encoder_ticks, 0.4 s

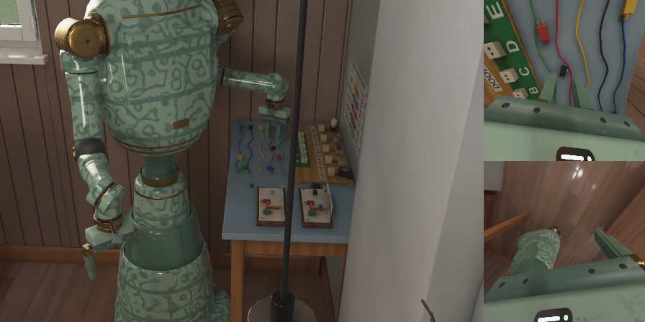R joints 9 4 17 94 138 126 119, 371 -360 62, 0 0 -100, 0 -100 0, 110. L joints -41 2 51 113 65 -102 103, 27 486 53, 0 0 -100, -90 -43 0, 31. Torso joints 463. Base. Camera 1459 -831 972, -69 56 -47, 62 78 2
2145,2097,2244,3115,3618,3479,3396,110,1579,2074,2624,3338,2792,887,3217,31,463,0,0,2048

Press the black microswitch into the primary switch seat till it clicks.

2146,2097,2244,3115,3618,3479,3396,110,1589,2071,2616,3320,2773,906,3204,31,463,0,0,2048
